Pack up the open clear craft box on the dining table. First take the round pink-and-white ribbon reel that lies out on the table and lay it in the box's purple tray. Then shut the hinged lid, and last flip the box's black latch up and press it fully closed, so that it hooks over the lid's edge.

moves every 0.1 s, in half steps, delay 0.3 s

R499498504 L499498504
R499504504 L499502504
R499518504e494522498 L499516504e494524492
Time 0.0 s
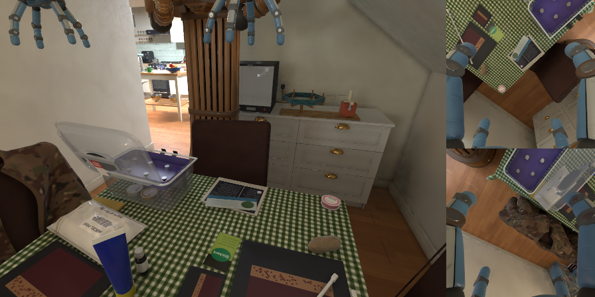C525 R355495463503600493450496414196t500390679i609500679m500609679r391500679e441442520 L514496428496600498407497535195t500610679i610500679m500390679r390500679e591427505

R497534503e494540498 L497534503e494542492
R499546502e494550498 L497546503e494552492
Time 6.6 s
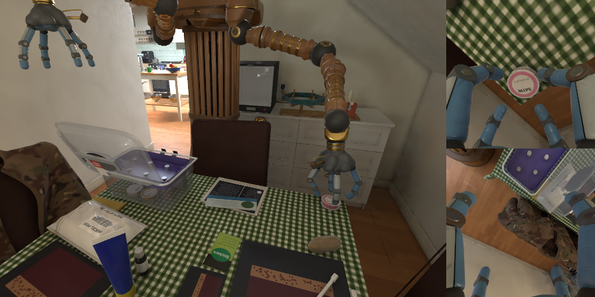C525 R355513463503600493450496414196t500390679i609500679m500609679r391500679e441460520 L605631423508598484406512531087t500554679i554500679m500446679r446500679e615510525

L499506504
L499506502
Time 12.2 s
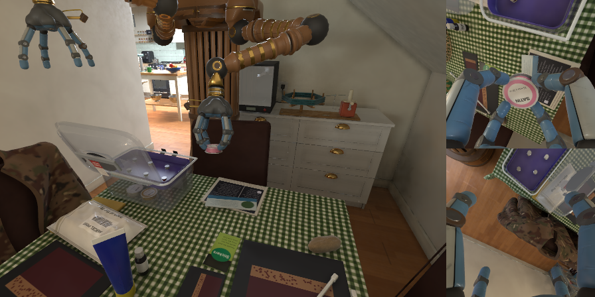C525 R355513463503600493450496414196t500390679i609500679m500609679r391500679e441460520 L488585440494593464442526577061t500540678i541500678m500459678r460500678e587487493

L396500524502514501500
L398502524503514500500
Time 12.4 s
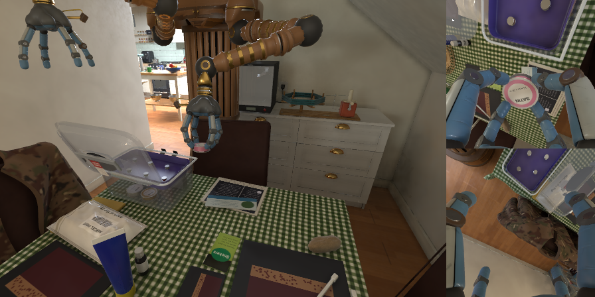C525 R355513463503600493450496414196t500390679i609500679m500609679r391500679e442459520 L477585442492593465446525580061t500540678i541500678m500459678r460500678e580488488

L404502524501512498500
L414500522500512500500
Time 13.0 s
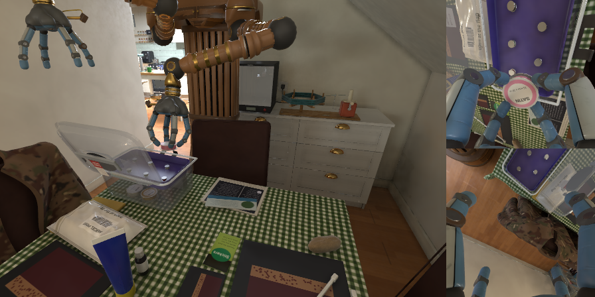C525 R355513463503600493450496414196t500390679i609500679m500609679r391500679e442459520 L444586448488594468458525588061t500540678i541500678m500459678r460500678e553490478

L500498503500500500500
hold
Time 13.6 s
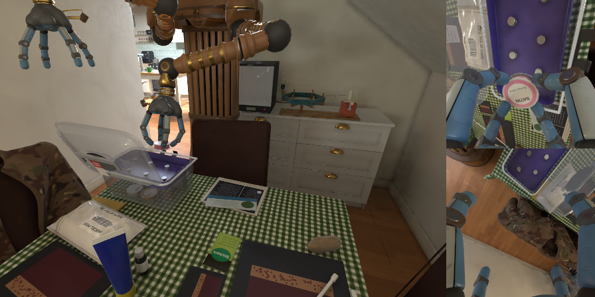C525 R355513463503600493450496414196t500390679i609500679m500609679r391500679e442459520 L440586450486594469461524589061t500540678i541500678m500459678r460500678e549492477

L484554473508500496500
L484560473508500496500
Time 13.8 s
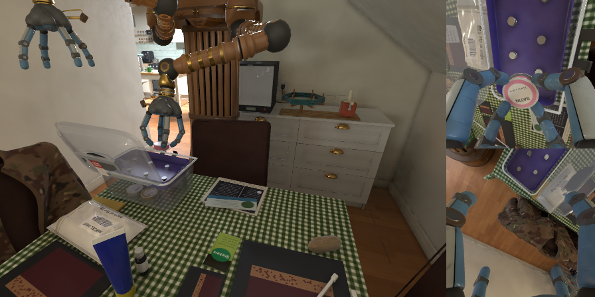C525 R355513463503600493450496414196t500390679i609500679m500609679r391500679e442459520 L439587449487594469461524589061t500540678i541500678m500459678r460500678e549493477

L487558478507500498500
L493550489
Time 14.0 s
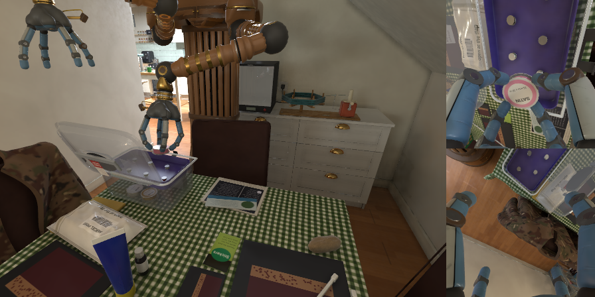C525 R355513463503600493450496414196t500390679i609500679m500609679r391500679e442459520 L438591447488595471461522589061t500540678i541500678m500459678r460500678e546495476

L497542497
L500530503
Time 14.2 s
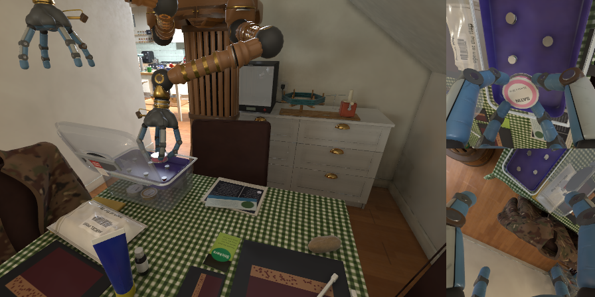C525 R355513462503600493450496414196t500390679i609500679m500609679r391500679e442459520 L436598443490596475461519590061t500540678i541500678m500459678r460500678e542498476

L499520504
L499514504
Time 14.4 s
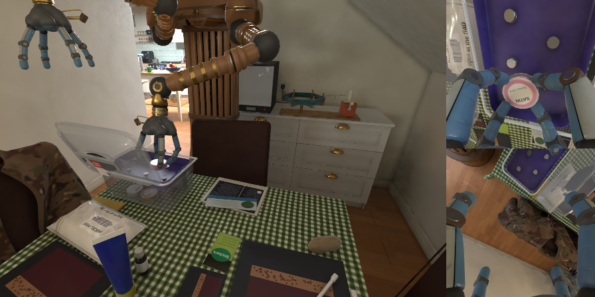C525 R355513462503600493450496414196t500390679i609500679m500609679r391500679e442459520 L436604442490597477461518590061t500540678i541500678m500459678r460500678e540502476

L497510503t500492497i488500496m501512496r510500497
L499504502t500497499i496500499m500504499r503500499
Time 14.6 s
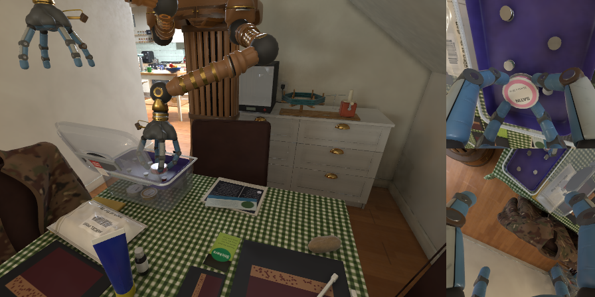C525 R355513463503600493450496414196t500390679i609500679m500609679r391500679e442459520 L436608442490597476461518590061t500540678i541500678m500459678r460500678e539504477

Lt500501500i501500500m500499500r499500500
Lt500501500i501500500m500499500r499500500
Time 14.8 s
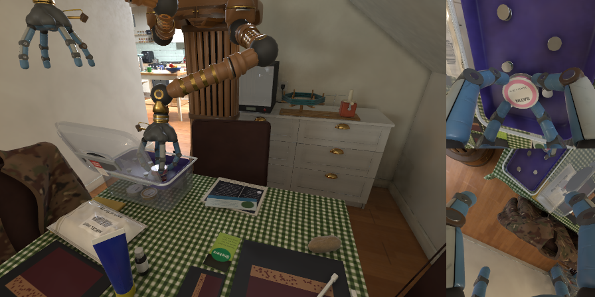C525 R355513463503600493450496414196t500390679i609500679m500609679r391500679e442459520 L436610442490597476461518590061t500540678i541500678m500459678r460500678e539505477

Lt500502500i502500500m500498500r499500500
Lt500502500i502500500m500498500r498500500
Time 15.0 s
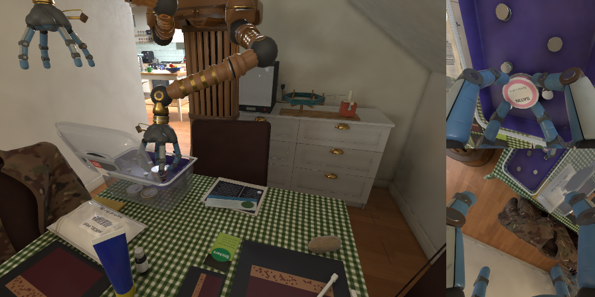C525 R355513463503600493450496414196t500390679i609500679m500609679r391500679e442459520 L435611442490597476461518590062t500541678i541500678m500459678r460500678e539506477

Lt500505500i505500500m500495500r495500500
Lt500505500i505500500m500495500r494500500
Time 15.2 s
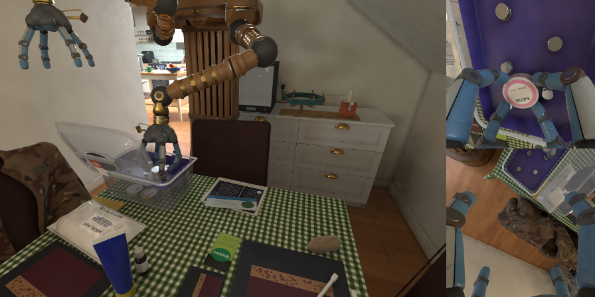C525 R355513463503600493450496414196t500390679i609500679m500609679r391500679e442459520 L435611442490597476461518590065t500542678i543500679m500457679r458500678e539506477

Lt500504500i504500500m500496500
Lt500502500
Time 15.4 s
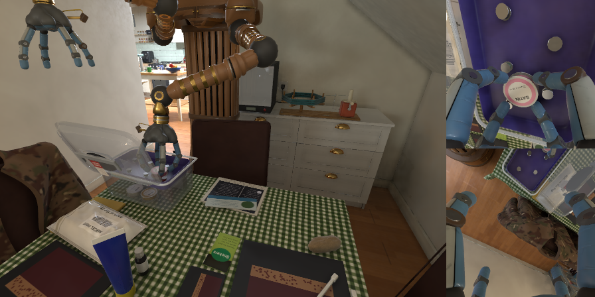C525 R355513463503600493450496414196t500390679i609500679m500609679r391500679e442459520 L435611442490597476461518590068t500543678i544500679m500456679r457500678e539506477

hold
L500496503i501500500m500499500r499500500
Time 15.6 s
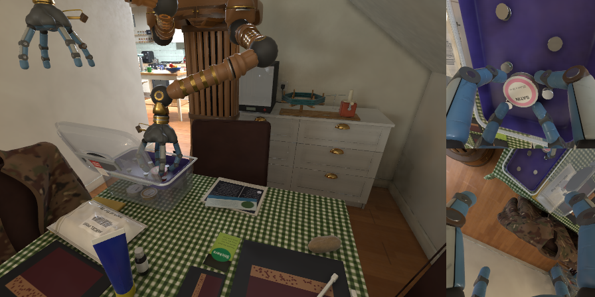C525 R355513463503600493450496414196t500390679i609500679m500609679r391500679e442459520 L435611442490597476461518590075t500547678i547500679m500453679r453500678e539506477

hold
L499496502t500501500
L497496503
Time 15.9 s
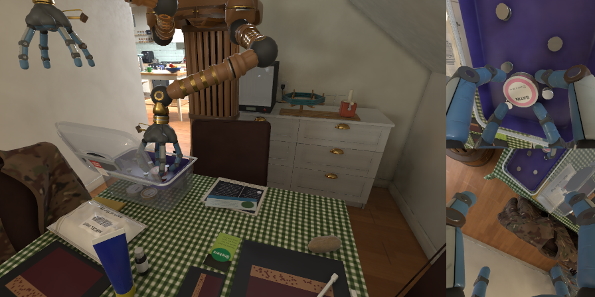C525 R355513463503600493450496414196t500390679i609500679m500609679r391500679e442459520 L435611442490597476461518590077t500548678i548500679m500451679r452500678e539506477

hold
hold
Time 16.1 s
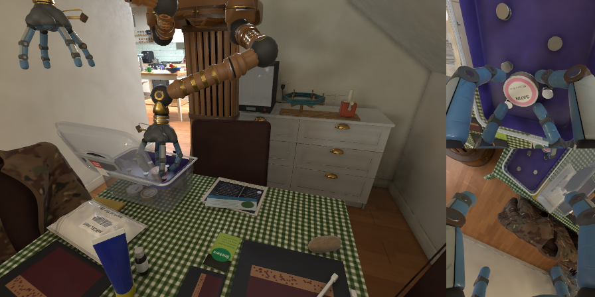C525 R355513463503600493450496414196t500390679i609500679m500609679r391500679e442459520 L436610442490597476461518590078t500548678i549500679m500451679r451500678e539505477

L500488503
L500472503t500504500i504500500m500496500r496500500
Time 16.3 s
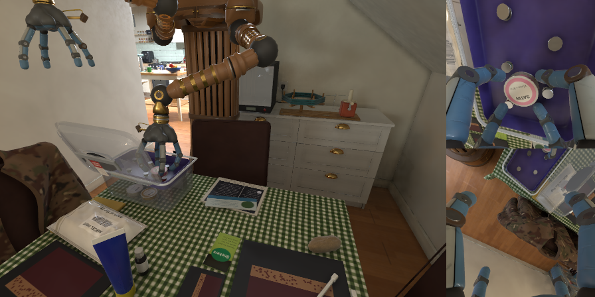C525 R355513463503600493450496414196t500390679i609500679m500609679r391500679e442459520 L435610442490597476461518590079t500549678i549500679m500451679r451500678e539505477

L502448507497500500500i505500500m500495500r495500500
L504430514494500500500i504500500m500496500e515470497
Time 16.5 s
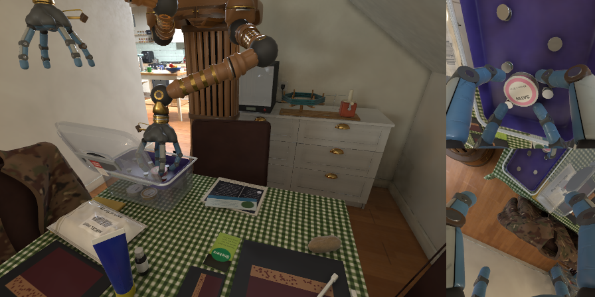C525 R355513463503600493450496414196t500390679i609500679m500609679r391500679e442459520 L435610442490597476461518590079t500549678i549500679m500451679r451500678e539505477

L506414515493500502500
L506404515492500504500
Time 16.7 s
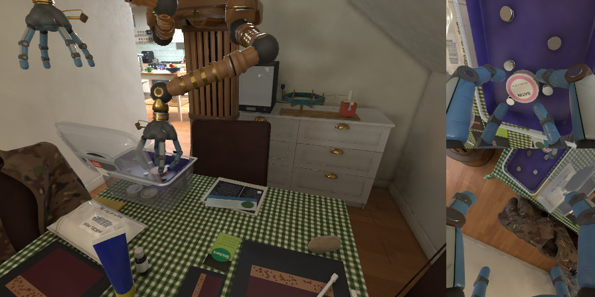C525 R355513463503600493450496414196t500390679i609500679m500609679r391500679e442459520 L436606442489596476461518590083t500551678i551500679m500449679r449500678e539504477

L506402500492500504500
L504406480493500502500
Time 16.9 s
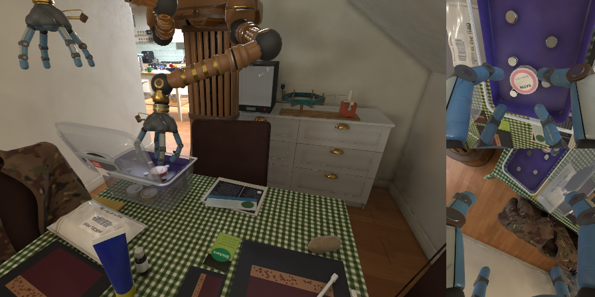C525 R355513463503600493450496414196t500390679i609500679m500609679r391500679e442459520 L436598443489596473461520590087t500553678i553500679m500447679r447500678e542500476

L501412459
L498416446497500500500
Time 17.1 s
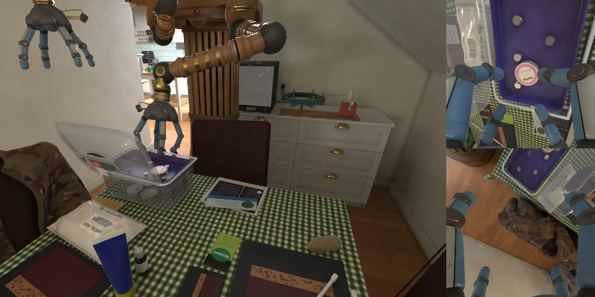C525 R355513463503600493450496414196t500390679i609500679m500609679r391500679e442459520 L437587444487594470461523589087t500553678i554500679m500446679r446500678e545494476

L498420441
L498422441
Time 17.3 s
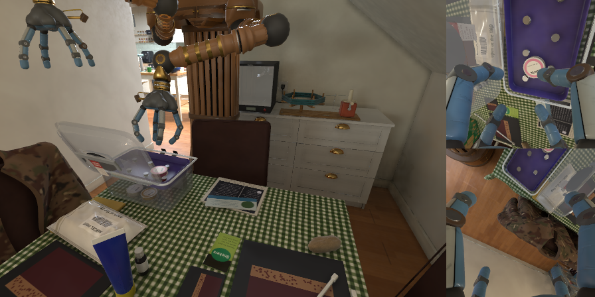C525 R355513463503600493450496414196t500390679i609500679m500609679r391500679e442459520 L438577441486594468461525589087t500553678i554500679m500446679r446500678e547488476

L496424436499500502500e486478498
L490430431
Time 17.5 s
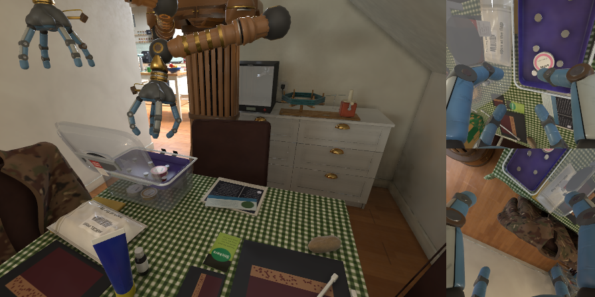C525 R355513463503600493450496414196t500390679i609500679m500609679r391500679e442459520 L437568434486593467461525588087t500553678i554500679m500446679r446500678e548482476

L484444423497498500500
L475458418
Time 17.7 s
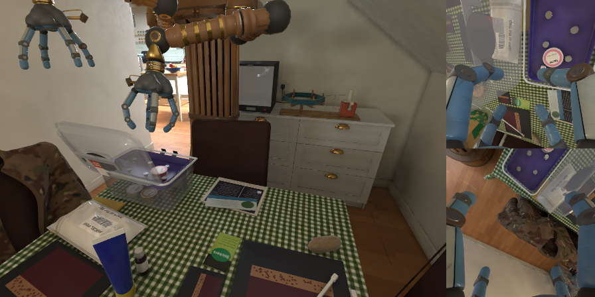C525 R355513463503600493450496414196t500390679i609500679m500609679r391500679e442459520 L437560427486593467461525588087t500553678i554500679m500446679r446500678e547478476

L469476422497500500500
L470488430
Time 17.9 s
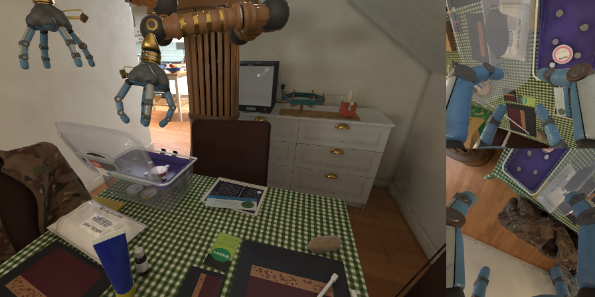C525 R355513463503600493450496414196t500390679i609500679m500609679r391500679e442460520 L436553419486593467460525588087t500553678i554500679m500446679r446500678e546475476

L476494451
L486496473
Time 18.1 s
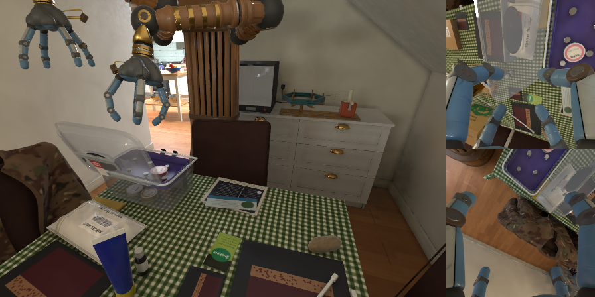C525 R355513463503600493450496414196t500390679i609500679m500609679r391500679e442460520 L434549409486593467460525588087t500553678i554500679m500446679r446500678e540474475

L495498490
hold
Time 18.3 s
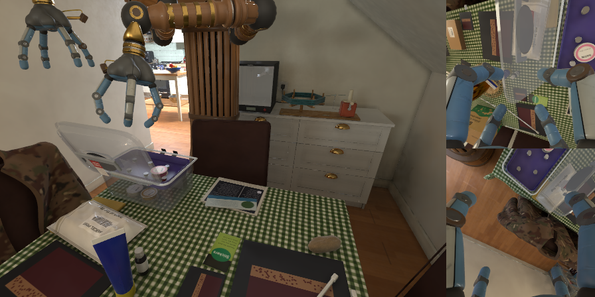C525 R355513462503600493450496414196t500390679i609500679m500609679r391500679e442460520 L431548401486593467460525588087t500553678i554500679m500446679r446500678e534475475

hold
hold
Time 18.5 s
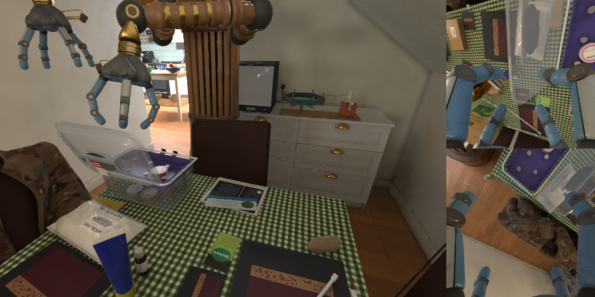C525 R355513462503600493450496414196t500390679i609500679m500609679r391500679e442459520 L430548399486593466460526588087t500553678i554500679m500446679r446500678e531475474

L495510493
L490522484
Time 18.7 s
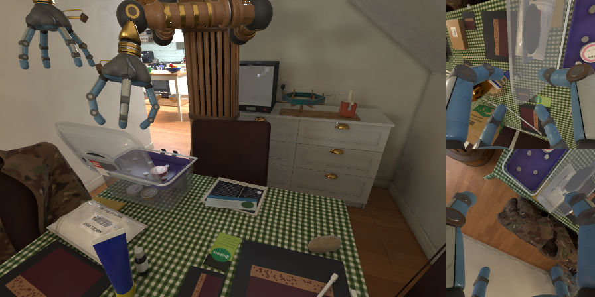C525 R355513463503600493450496414196t500390679i609500679m500609679r391500679e442459520 L430548399486593466460526588087t500553678i554500679m500446679r446500678e531475474

L484540473501500498500
L483552467503500500500
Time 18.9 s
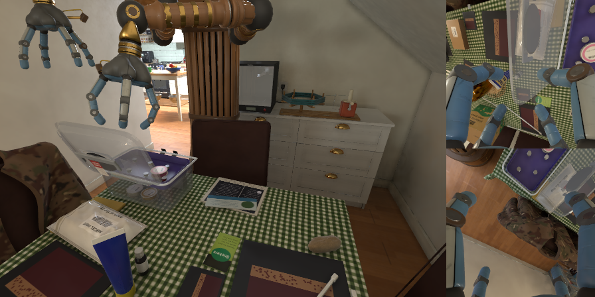C525 R355513463503600493450496414196t500390679i609500679m500609679r391500679e442459520 L429548399486593466460526588087t500553678i554500679m500446679r446500678e531475474

L492560491503500500500
L508554522501500498500
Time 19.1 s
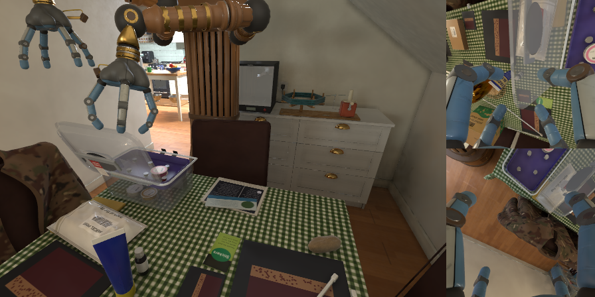C525 R355513463503600493450496414196t500390679i609500679m500609679r391500679e442460520 L428551396486593466460526588087t500553678i554500679m500446679r446500678e529477474

L521522552
L530486567497500500500
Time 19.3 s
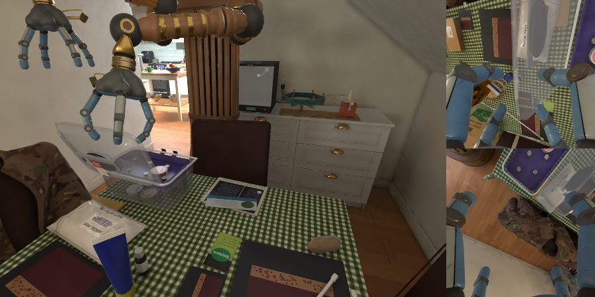C525 R355513462503600493450496414196t500390679i609500679m500609679r391500679e442460520 L427558392486594468460524588087t500553678i554500679m500446679r446500678e524481474

L532472577496500502500
L533474582497500503500t500504500i503500500m500497500r497500500e563486506
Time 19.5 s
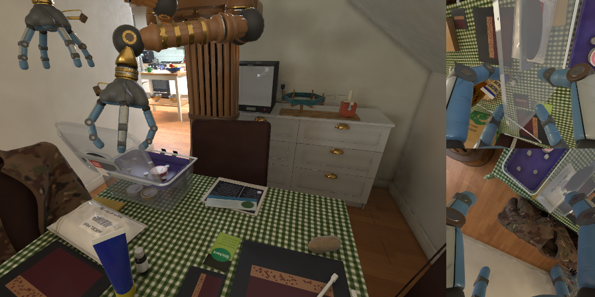C525 R355513462503600493450496414196t500390679i609500679m500609679r391500679e442459520 L428564396487594468460524589088t500553678i554500679m500446679r446500678e525484474

L534480587496500502500t500510500i509500500m500490500r491500500e563490509
L536488591496500502500t500511500i510500500m500489500r489500500e562494510
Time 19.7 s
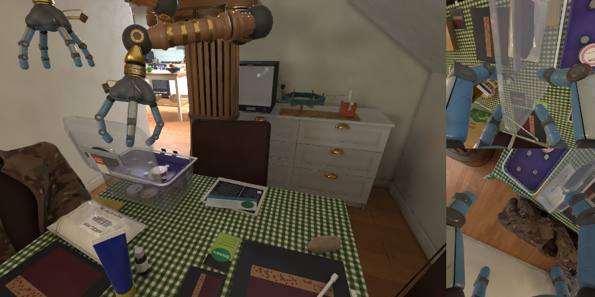C525 R355513463503600493450496414196t500390679i609500679m500609679r391500679e442459520 L431561403486593467460526588088t500553678i554500679m500446679r446500678e532482474

L538498595492500504500m500492500
L538506595489500504500
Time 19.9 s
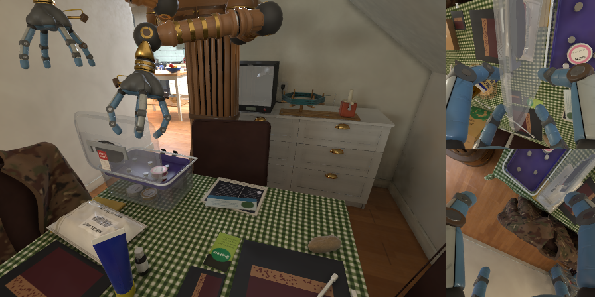C525 R355513463503600493450496414196t500390679i609500679m500609679r391500679e442459520 L435559412485592465460527588092t500556678i555500679m500444679r445500678e540479475

L536524591489500504500m500499500
L532538580488500505500
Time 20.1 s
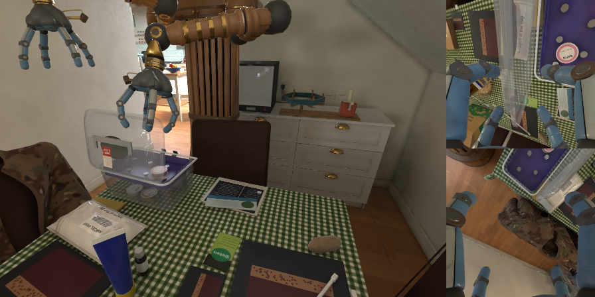C525 R355513463503600493450496414196t500390679i609500679m500609679r391500679e442459520 L439558422484591462460529587107t500563678i562500679m500437679r438500678e548478477

L526552569489500507500
L522560561490500505500
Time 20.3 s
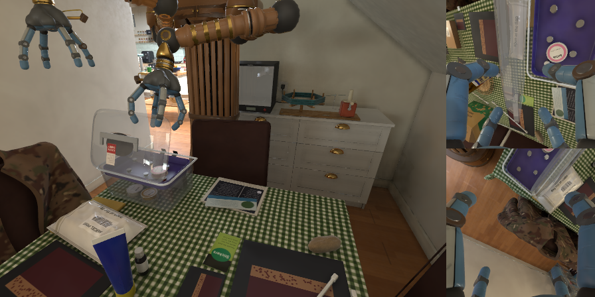C525 R355513463503600494450496414196t500390679i609500679m500609679r391500679e442459520 L444559432483589457459533585110t500565678i564500679m500435679r435500678e555477478

L519564552490500502500
L518566547490500502500
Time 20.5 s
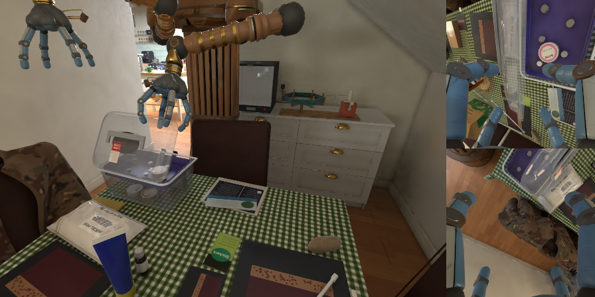C525 R355513463503600493450496414196t500390679i609500679m500609679r391500679e442459520 L447564440480586453458536583110t500565678i564500679m500435679r435500678e561479480

L516564543490500505500r500500501e517566511
L513562537490500505500t500499501e515570513
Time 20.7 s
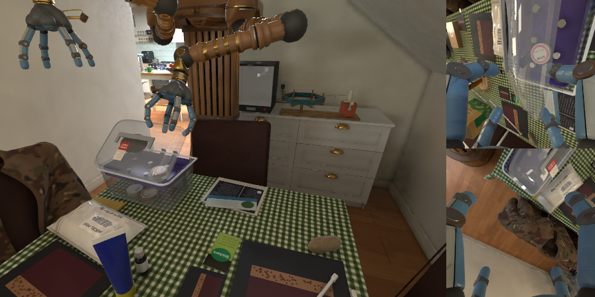C525 R355513463503600493450496414196t500390679i609500679m500609679r391500679e442459520 L449571446479584450457538582111t500565678i564500679m500435679r435500678e564484481

L511556533492500504500
L510550529493500502500
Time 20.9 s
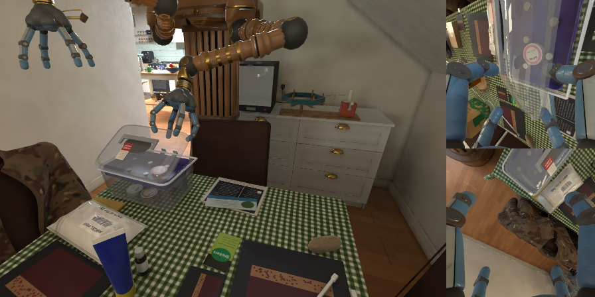C525 R355513463503600493450496414196t500390679i609500679m500609679r391500679e442459520 L451579450478582447457541580111t500565678i564500679m500435679r435500678e566490482

L509544526
L508538525
